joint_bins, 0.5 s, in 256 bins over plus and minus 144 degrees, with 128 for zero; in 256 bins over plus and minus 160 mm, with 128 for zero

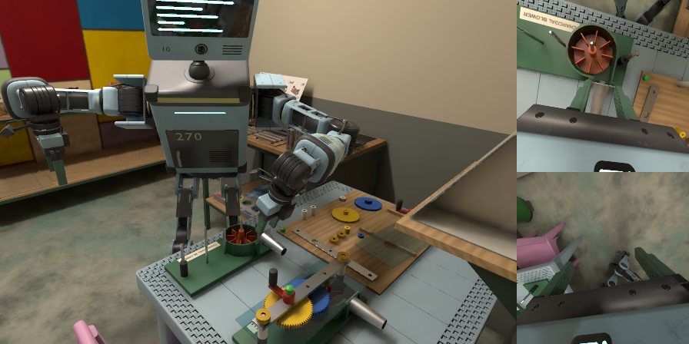R joints 143 81 -100 125 -81 97 -82, 393 -388 931, 1 0 -100, -81 -58 -1, 110. L joints 111 39 -83 85 103 -93 84, 526 195 822, -29 -22 -93, -62 79 0, 41. Torso joints 337. Base. Camera 1263 96 1308, -91 9 -40, 9 100 2

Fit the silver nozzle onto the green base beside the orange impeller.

128 128 128 128 128 128 128 255 131 129 125 142 114 130 140 95 128 128 128 128
